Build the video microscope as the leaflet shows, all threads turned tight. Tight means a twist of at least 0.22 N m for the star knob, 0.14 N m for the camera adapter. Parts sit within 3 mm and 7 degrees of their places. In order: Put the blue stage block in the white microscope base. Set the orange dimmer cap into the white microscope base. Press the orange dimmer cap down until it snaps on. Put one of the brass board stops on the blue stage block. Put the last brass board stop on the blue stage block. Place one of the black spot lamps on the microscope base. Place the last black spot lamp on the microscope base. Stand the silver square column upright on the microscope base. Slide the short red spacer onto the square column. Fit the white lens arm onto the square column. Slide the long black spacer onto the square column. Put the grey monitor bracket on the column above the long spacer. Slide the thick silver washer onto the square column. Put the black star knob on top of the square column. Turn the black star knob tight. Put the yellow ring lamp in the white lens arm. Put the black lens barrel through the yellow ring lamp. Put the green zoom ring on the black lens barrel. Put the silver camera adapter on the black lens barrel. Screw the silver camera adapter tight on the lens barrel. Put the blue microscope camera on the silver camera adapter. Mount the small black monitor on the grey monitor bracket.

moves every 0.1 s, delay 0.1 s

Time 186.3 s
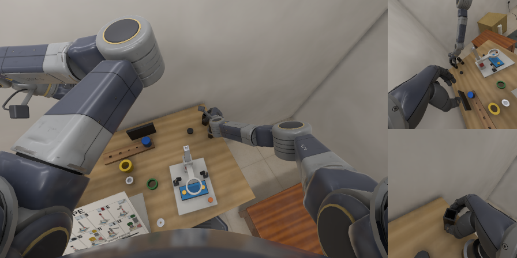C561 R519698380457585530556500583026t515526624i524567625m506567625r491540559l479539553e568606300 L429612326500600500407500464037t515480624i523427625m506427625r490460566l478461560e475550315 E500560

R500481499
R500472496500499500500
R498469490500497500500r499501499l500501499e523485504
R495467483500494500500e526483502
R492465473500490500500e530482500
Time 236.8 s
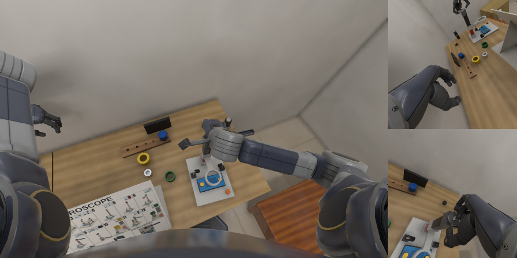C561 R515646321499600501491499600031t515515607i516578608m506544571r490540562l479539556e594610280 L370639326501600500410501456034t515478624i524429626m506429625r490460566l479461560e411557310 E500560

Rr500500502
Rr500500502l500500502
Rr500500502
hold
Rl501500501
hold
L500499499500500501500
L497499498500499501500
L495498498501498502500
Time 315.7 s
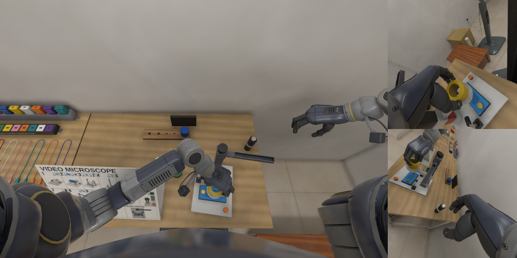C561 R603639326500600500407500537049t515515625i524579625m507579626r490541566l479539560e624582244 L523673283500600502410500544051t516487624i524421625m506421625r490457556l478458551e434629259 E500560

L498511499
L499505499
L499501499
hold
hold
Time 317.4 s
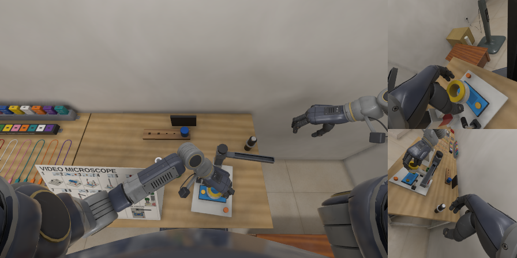C561 R603639326500600500407500537049t515515625i524579625m507579626r490541566l479539560e624582244 L523678283500600501410500544072t515497625i524410626m506410626r490459561l479461556e435630258 E500560

Lr500500502l500500502
Lr500500502
Lr500500502
Lr500500502
Lt500499500
R494504501t500499500i500501500m500502500 L499493499
R486513505500499500500 L498482499
R478522510501498500500 L493474501500499500500e495498504
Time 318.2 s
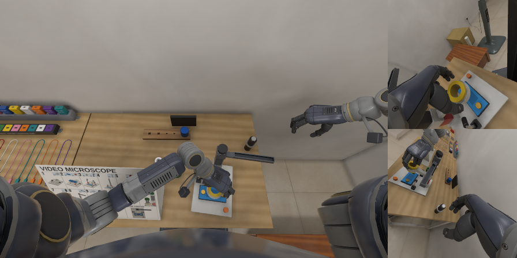C561 R602640327500600500407500537050t515514625i524579625m507579626r490541566l479539560e624582244 L523676283500600501410500544072t515497625i524410626m506410626r490459566l478461559e434630258 E500560

R473529513501497500500 L484473506500496500500r500501501e491498498
R470532514500497500500 L473477512500493500500e487498491
R469532514500497499500 L464482517500490500500e481497489
R469532514501497499500 L459485519499489500500
R469532514501497500500 L457486519499488500500
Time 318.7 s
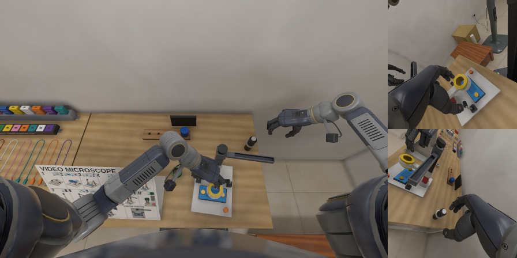C561 R587657334500600500405500531051t515514625i524580625m507580626r490541566l479539560e620590253 L510663289501600502405500533072t515497625i524410626m506410626r490460566l478461559e428628255 E500560

R470533514e486515524 L457486520500488500500
R472534513500498500500 L457486521500488501500
R478533510501498500500 L457485520499488501500
R488528505 L457485520499488500500
R496519500 L457485521500488500500e488494491
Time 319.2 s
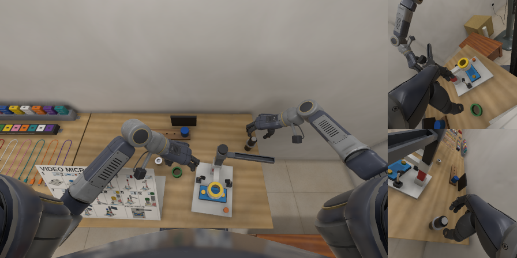C561 R574674341500600500404500528051t515514625i524580625m507580626r490541566l479539560e613599265 L490656300500600501401500512072t515497625i524410626m506410626r490460566l478461559e415623251 E500560

R499508499 L458485521500489500500e490495493
L458485520500489500500
L457486520500488501500
L457486521500488501500
L457486521500488500500
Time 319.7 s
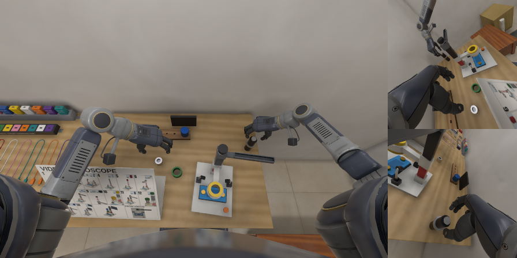C561 R573680342500600501404500527051t515514625i524580625m507580626r490541566l479539560e610602266 L464647313500600501401500488072t515497625i524410626m506410626r490460566l478461559e408620247 E500560

L458485521500488500500
L458485520500488500500
L463487518500490500500
L471490514500492500500
L481493509500494501500
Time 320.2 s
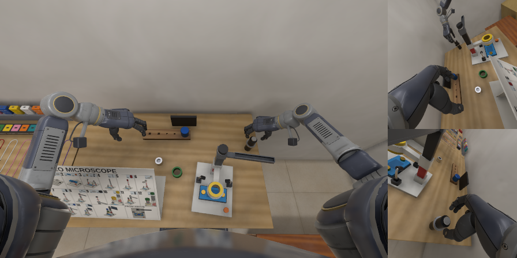C561 R573679341500600501404500527051t515514625i524580625m507580626r490541566l479539560e610602266 L444641323501600500405501469072t515497625i524410626m506410626r490460566l478461559e402615248 E500560

L491497503
hold
hold
hold
hold
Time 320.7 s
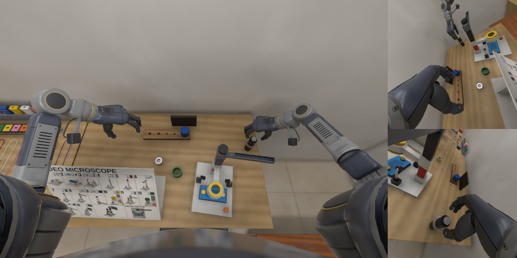C561 R573679341500600501404500527051t515514625i524580625m507580626r490541566l479539560e610602266 L439639326500600500407500464072t515497625i524410626m506410626r490460566l478461559e400614249 E500560

hold
R500499498 L501500499
hold
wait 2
R500505499500499499500
R500512500
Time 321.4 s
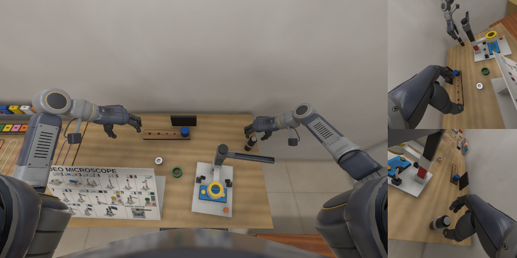C561 R574680341500600501404500527051t515514625i524580625m507580626r490541566l479539560e610602266 L439639326500600500407500464072t515497625i524410626m506410626r490460566l478461559e400614249 E500560

R499517500
R500518499t500504500i500496500m500495500e493505507
R500515499t500505500i500495500m500494500e495503507
R500511499t500505500i500495500m500494500
R500506499t500505500i500495500m500494500
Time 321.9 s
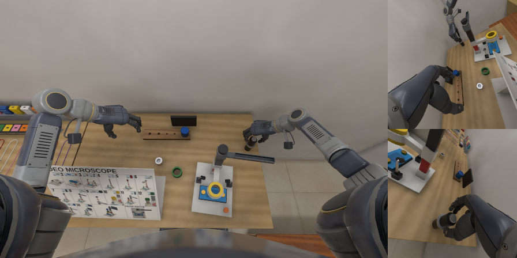C561 R574688341501600500404500527043t515518625i524576625m507575626r490541566l479539560e607604268 L439639326500600500407500464072t515497625i524410626m506410626r490460566l478461559e400614249 E500560

R500501499500500500500t500504500i500495500
Rt500501500i500499500m500498499
Rt500507499i499497500m500496499r500500499l500501499
Rt500503500i500497500m500496500r500499500
Rt500501500i500495500m500495500
Rt500499500i500495500m500501500
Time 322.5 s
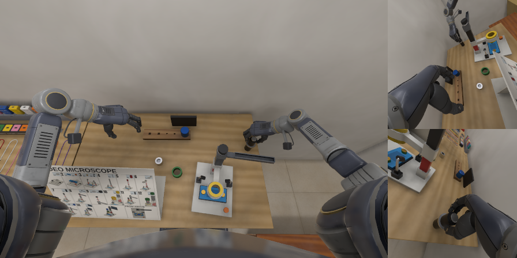C561 R574689341501600500404500527032t515523624i524570625m507570625r490540566l478539559e607605269 L439639326500600500407500464072t515497625i524410626m506410626r490460566l478461559e400614249 E500560

Ri500495500
Rt501512498i499497499m499495498r500501499
Rt502522495i499493498m499489497r500500497l501500498
Rt501516496i499496498m500493498
Rt501516496i499493498m500492498r500500497l501500497
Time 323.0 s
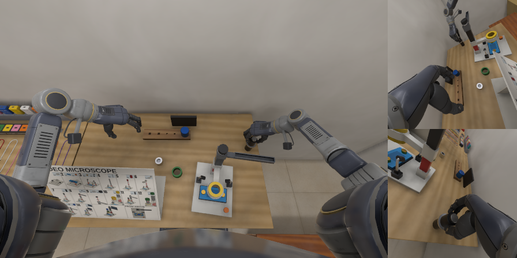C561 R574689341501600500404501527029t515524624i524568625m506568625r490540565l479540559e607605269 L439639326500600500407500464072t515497625i524410626m506410626r490460566l478461559e400614249 E500560

Rt501519495i499491497m500491497r500500497
Rt501520495m500490497r500500497l500500498
Ri499490498r500500497l500500498
Rr500500497l500501498
R499497499i498491498l500501498
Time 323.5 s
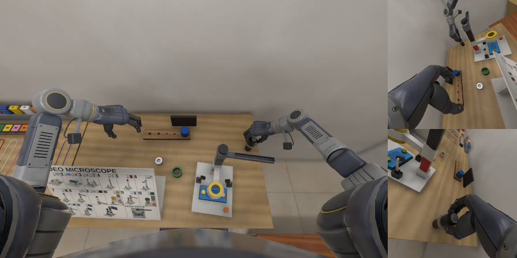C561 R574689341501600500404501527029t515524624i524567625m506568625r490540561l479540555e607605269 L439639326500600500407500464072t515497625i524410626m506410626r490460566l478461559e400614249 E500560

R500487499m499490496r500501498l500501498
R500475499t502521494i498490497m499489496l500501498
R498468497t502524492i499488496m499488495r500501498
R497463495500499500500t502521494i499490497m500489496r499501499l500501499e514485494
R494456492500498500500t502524493i498489497m500488496r499501499e517481493
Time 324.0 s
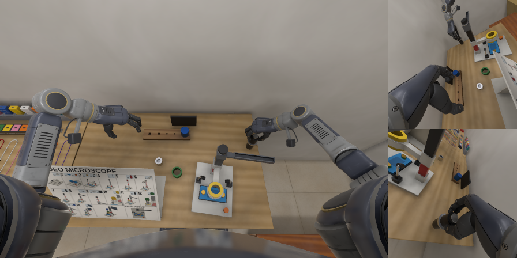C561 R573681341501600500404501527028t515524624i524567625m506568625r491541557l478541552e610602266 L439639326500600500407500464072t515497625i524410626m506410626r490460566l478461559e400614249 E500560

R492450490500498500500t502527491i498487496m500487495r499502499e517480491 L500500499
R491447488500498500500t502528491m500486495e515480492
R491447488500498500500e514478493
R490447488500498501500e513477496
R490447489500498501500e512477496
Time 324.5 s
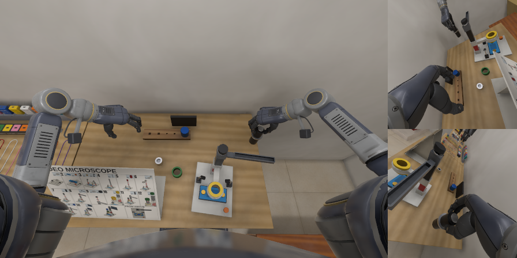C561 R569654336501600501403501523028t515525624i524567625m506568625r490543556l478542551e619591261 L439639326500600500407500464072t515497625i524410626m506410626r490460566l478461559e400614249 E500560

R490447488500498500500e509478500
R489448486499498500500e509478498
R487450484500497501500e508477499
R484451481500496501500
R481455477500496500500
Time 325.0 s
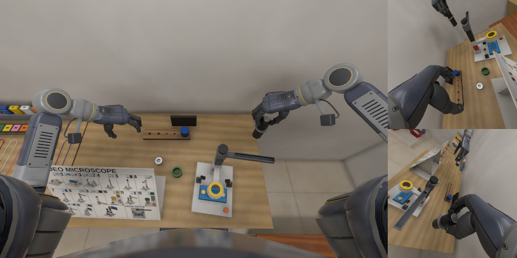C561 R563626329500600501402500519028t515525624i524567625m507568625r490543556l478542551e625578259 L439639326500600500407500464072t515497625i524410626m506410626r490460566l478461559e400614249 E500560

R478460473500495500500
R473469467500494500500e503485500
R468479462500493501500e501489501
R466492460500492501500e501497500
R466504460500492501500e499503502
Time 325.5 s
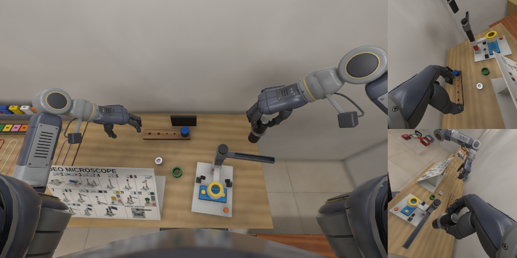C561 R550607314500600502400500508028t515525624i524567625m507568625r490543556l478542551e627570258 L439639326500600500407500464072t515497625i524410626m506410626r490460566l478461559e400614249 E500560

R468515461500493500500e498508503 L500499499
R470524463500493500500e497511505
R473532467500494501500e496517503
R477538472500495501500e494520503
R481543476500495501500e493521501
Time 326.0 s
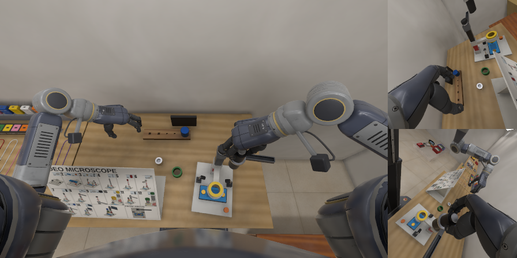C561 R533617294500600502400500495028t515525624i524567625m507568625r490543556l478542551e626575260 L440639326500600500407500464072t515497625i524410626m506410626r490460566l478461559e400614249 E500560

R484545479500496501500e493522499
R486543482500497500500
R488539484501497500500
R491531489
R496523493500499500500
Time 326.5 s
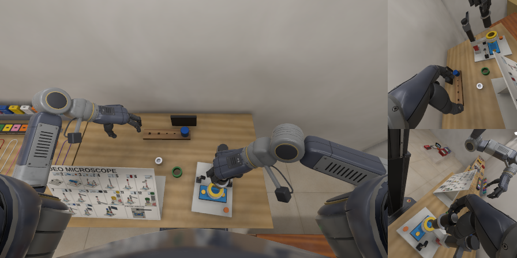C561 R524641284499600502401500488028t515525624i524567625m507568625r490543556l478542551e622586260 L440639326500600500407500464072t515497625i524410626m506410626r490460566l478461559e400614249 E500560

R499519496
R500516498
R501509499
R500502499
hold
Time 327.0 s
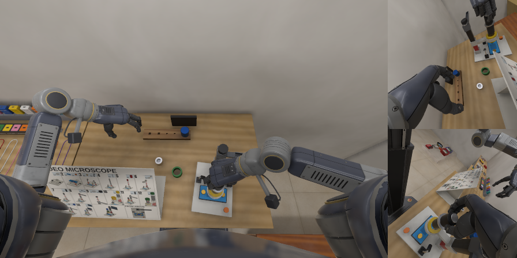C561 R523651282499600502401500487028t515525624i524567625m507568625r490543556l478542551e620590259 L440639326500600500407500464072t515497625i524410626m506410626r490460566l478461559e400614249 E500560

R500499499
hold
R501502499502498500500
R501504499503497500500
R501504499
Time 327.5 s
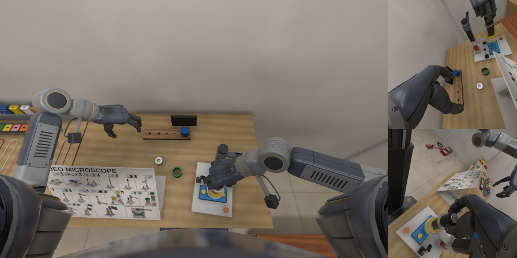C561 R523651282499600502401500487028t515525624i524567625m507568625r490543556l478542551e620590259 L440639326500600500407500464072t515497625i524410626m506410626r490460566l478461559e400614249 E500560

R500504499
R500504498t503528491m499485494
R500503498
R500503499
R500503499
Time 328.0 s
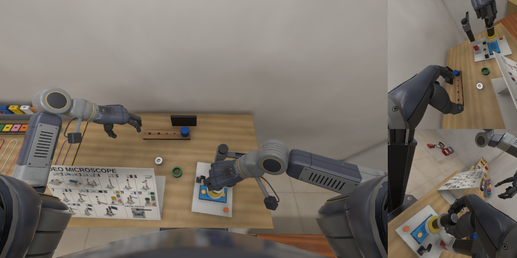C561 R523654282499600504401500484028t515525624i524567625m506567625r490543556l478542551e620591259 L440639326500600500407500464072t515497625i524410626m506410626r490460566l478461559e400614249 E500560

R500502499
hold
hold
hold
R501509499
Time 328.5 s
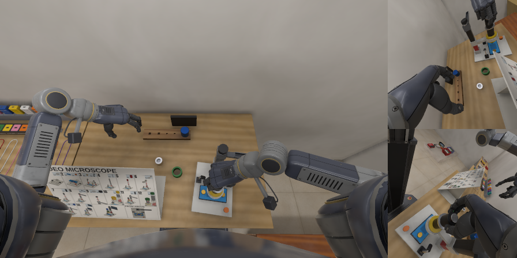C561 R523656282499600504401500484028t515525624i524567625m506567625r490543556l478542551e620591259 L440639326500600500407500464072t515497625i524410626m506410626r490460566l478461559e400614249 E500560

R501519499
R500524499
R500525499
R500520499
R500512499
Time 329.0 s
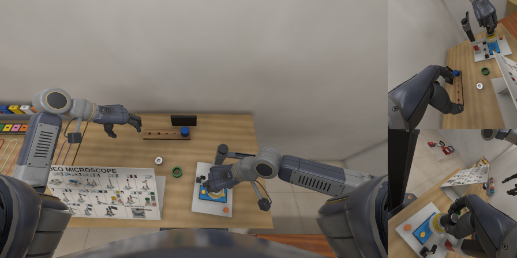C561 R523666282499600504401500484028t515525624i524567625m506567625r490543556l478542551e618594259 L440639326500600500407500464072t515497625i524410626m506410626r490460566l478461559e400614249 E500560

R500505499
hold
hold
Rt502521494i498490498m500489496
Rt501507499i499497500m500496499
Rt500499500i500501500m500501500
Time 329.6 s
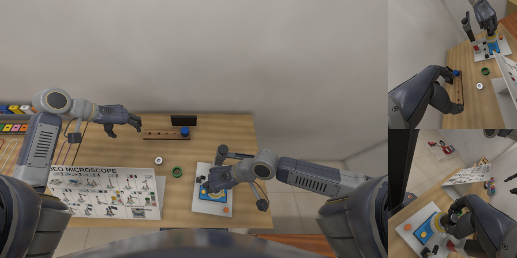C561 R523669282499600504401500484028t515524624i524567625m506567625r490543556l478542551e617595259 L440639326500600500407500464072t515497625i524410626m506410626r490460566l478461559e400614249 E500560

Rt500498500i500502500m500502500
Rt500497500i500503500m500503500
Rt500496500i500504500m500504500
Rt500492500i500509500m500509500r500500503l501498503
Rt500494500r500499504l500499503
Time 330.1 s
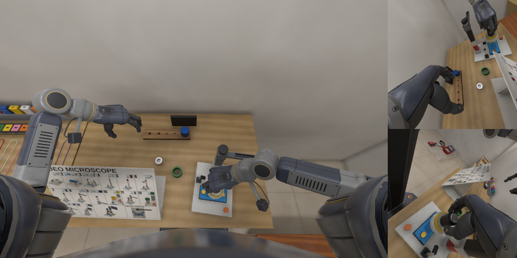C561 R523669282499600504401500484036t516520625i524571626m506571626r490543556l478542551e617595259 L440639326500600500407500464072t515497625i524410626m506410626r490460566l478461559e400614249 E500560

Rr500498507l500499504
Rr500499504l500499502
Rr500501503l500500502
Rr500500502l501498503
Rr500500502
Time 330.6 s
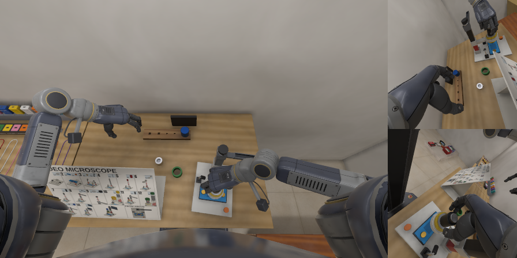C561 R523669282499600504401500484050t516514625i524579626m506579626r490541563l478540556e617595259 L440639326500600500407500464072t515497625i524410626m506410626r490460566l478461559e400614249 E500560

Rl501499503
Rr500500501
Rr500499501
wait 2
R501486499 L506507496500509500500t500499500m500501500
R503473499 L513515493500518500500t500492500i500503500m500504499r500499498l501499499e498497508
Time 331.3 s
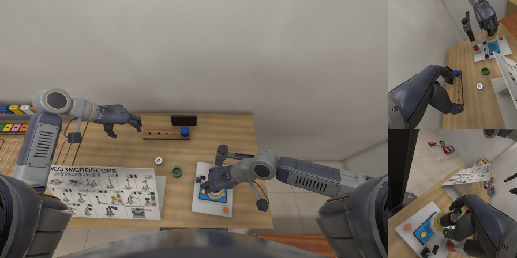C561 R523669282499600504401500484050t516514625i524579626m506579626r490540566l479539560e617595259 L440639326500600500407500464072t515497625i524410626m506410626r490460566l478461559e400614249 E500560

R511468504500502500500e510483494 L518522492500525500500t500498500i499500500m500501500r500500499l500499500e498496513
R522468510499504500500e514476489 L520526491500529500500t500490500i499505500m500505500r500500498l500499499e499497518
R532470516499506500500e516470483 L522527489500531500500t500502500i500502500m500501500r500500501l500500501e501498521
R539472520500507500500 L522527489500531500500e503497523
R542472521500508500500 L522527489500531500500e504497526
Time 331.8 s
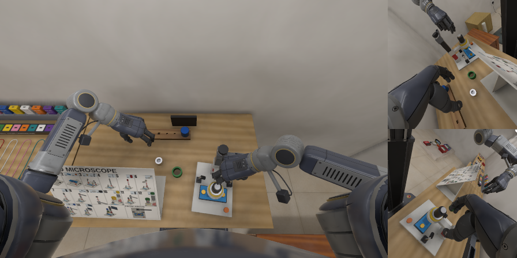C561 R534651288499600504400500491050t516514625i524579626m506579626r490540566l479539560e624584254 L450653321500600500401500516062t515491625i523414626m506414625r490460565l478461559e400613257 E500560

R542472521499508500500 L522527490500531500500i500499500m500499500e506497528
R542475523499508500500 L522527490500531500500e509497529
R543478524499508500500 L521527490500531499500e512497529
R545482524499509499500 L521527490500531499500e515497530
R546486525499509499500 L522527490501531500500
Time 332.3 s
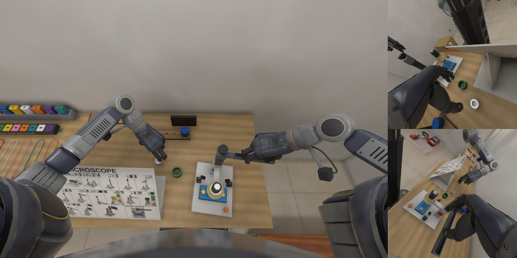C561 R558638301500600502400499507050t516514625i524579626m506579626r490540566l479539560e628571241 L462668316500600499427501569066t515494625i524413626m506413625r490460566l479461559e404611272 E500560

R547491525500509500500 L522527490501531500500
R548496525500509500500 L522527489500531500500
R548501524499509500500e500501505 L521527489500531500500
R547505525499509500500e501500510 L521527490501531500500
R546507525499509500500e501502513 L521528491501530499500
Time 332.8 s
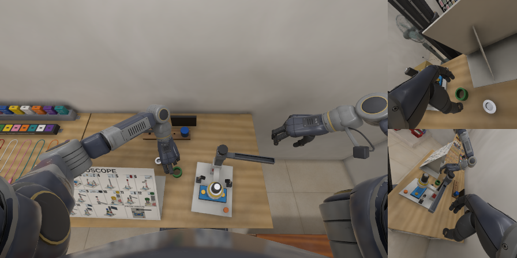C561 R584635315499600501403499524050t516514625i524579626m506579626r490540566l479539560e627570238 L474683311499600500478500598066t515494625i524413626m506413625r490460566l479461559e417610288 E500560

R543508523499509499500 L519530490500527499500
R536506519500507499500 L511528493500518500500
R526504514500505499500 L504524496500508500500
R513502507500503499500 L500513498
L498504499
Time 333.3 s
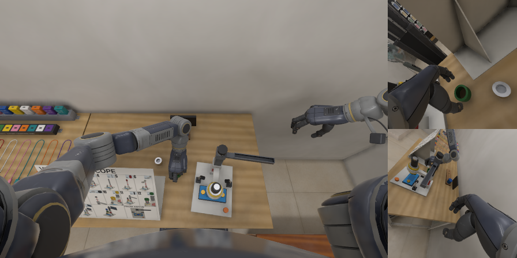C561 R603639325500600500407500536050t516514625i524579626m506579626r490540566l479539560e627572244 L480698308499600499513501599066t515494625i524413626m506413625r490460566l479461559e433611295 E500560

L498500499
hold
hold
hold
hold
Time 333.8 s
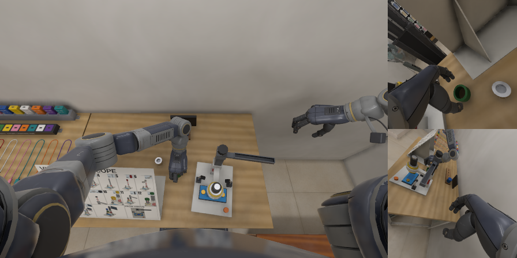C561 R604639326500600500407500536050t516514625i524579626m506579626r490540566l479539560e627572245 L481698308500600500513500599066t515494625i524413626m506413625r490460566l479461559e435611295 E500560

L499499500
hold
L499499499
hold
hold
L499506499
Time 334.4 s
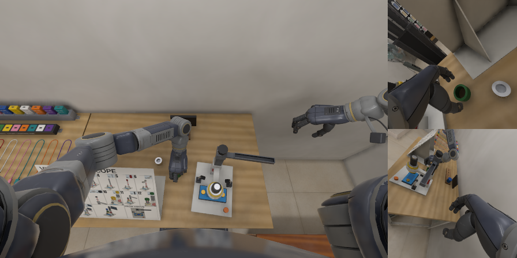C561 R604639326500600500407500536050t516514625i524579626m506579626r490540566l479539560e627572245 L481698308500600500512500599066t515494625i524413626m506413625r490460566l479461559e435611295 E500560

L498512499501500500500
L498517498e510501500
L499519499t500497500i500503500m500504500e513501501
L499517499t500490500i500510500m500505500e513502500
L499512499m500505500e510502499
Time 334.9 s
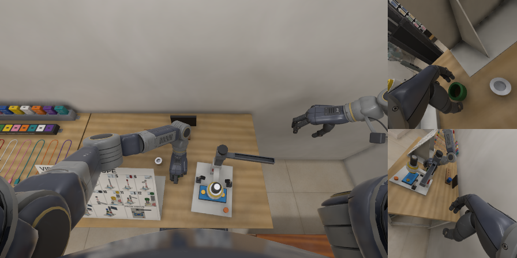C561 R604639326500600500407500536050t516514625i524579626m506579626r490540566l479539560e627572245 L480706308500600500512500599063t515492625i523415626m506415625r490460566l479461559e439612295 E500560

L499506499t500496500i500504500m500505500e505500500
Lt500497500i500502500m500505500e502500500
Lt500499500i500502500m500501500
Lt500492499i500506499m500502499r500500498l500500498
Lt500496500i500506500m500505500r499500500l501500500
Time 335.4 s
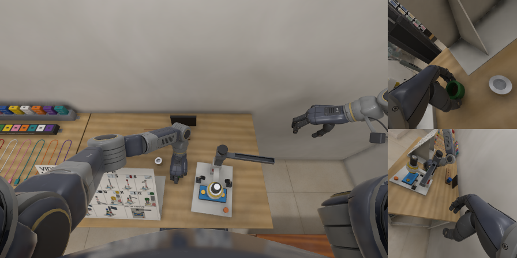C561 R604639326500600500407500536050t516514625i524579626m506579626r490540566l479539560e627572245 L480708308500600500512500599048t515484625i524423626m506421625r490460566l479461559e441613295 E500560

Lt500501500i500501500l500500501
Lr500500501
Lt501491498i500504499m500501499r500500499l500500499
Lt501481497i499508499m500504499r500500497l501500497
Lt502475495i499511498m500507498r500500497
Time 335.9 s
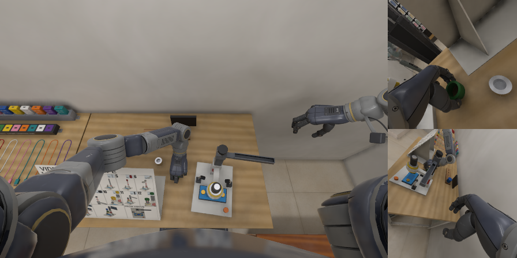C561 R604639326500600500407500536050t516514625i524579626m506579626r490540566l479539560e627572245 L480708308500600500512500599044t515483624i524424626m506424625r490460565l478461559e441613295 E500560

Lt501478496i499512498m500509498r500500497l501499497
Lt502478495i499514497m500510497r500500497
Ll500500498
Lr500500497l500500498
L499497499
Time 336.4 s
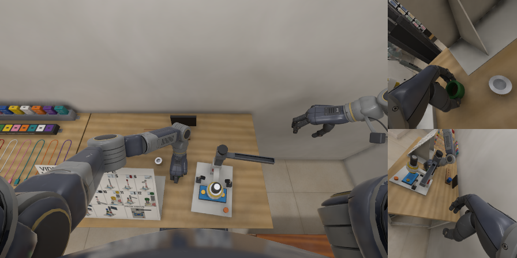C561 R604639326500600500407500536050t516514625i524579626m506579626r490540566l479539560e627572245 L480708308500600500512500599042t515482624i525425625m506424625r490460561l479460555e441613295 E500560

L500488499i498513498r500499497l500499498
L500478499
L502472497500499499500r500499498l500499498
L505469495500497499500
L512465491500492500500e484495500
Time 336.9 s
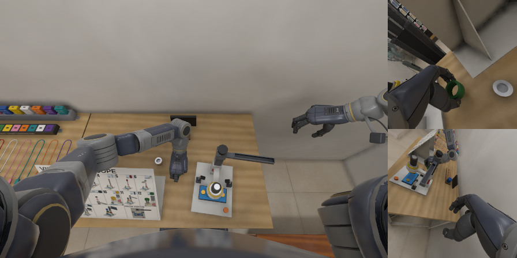C561 R604639326500600500407500536050t516514625i524579626m506579626r490540566l479539560e627572244 L482699307501600500511499599042t515482624i524425626m506424625r490459557l478459552e435612295 E500560

L519461487500488500500r500499499e486496499
L522459484500487500500e488499497
L523459484500486500500e491500496
L523459483500485500500r500499499e494501496
L525460483500484500500e497502496
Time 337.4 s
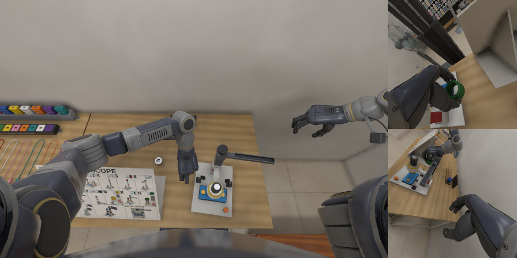C561 R604639326500600500407500536050t516514625i524579626m506579626r490540566l479539560e627572245 L493677300500600501488499599042t515482624i524425626m506424625r490458556l478459551e428611293 E500560

L527463482500483500500e501503497
L529466480500482499500e503504497
L532469478500481499500
L534473477501479500500
L534479477501479500500
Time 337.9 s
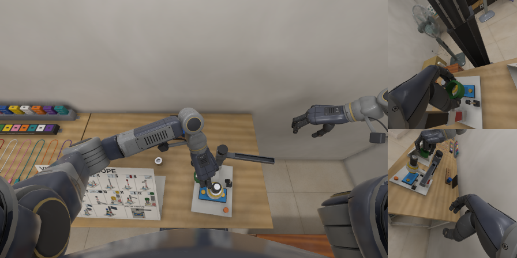C561 R604639326500600500407500536050t516514625i524579626m506579626r490540566l479539560e627572245 L509658290500600502456498590042t515482624i524425626m506424625r490457556l478459551e428613291 E500560

L532485478500480499500
L524495483500485499500
L515505489500490500500
L506513494
L500515498
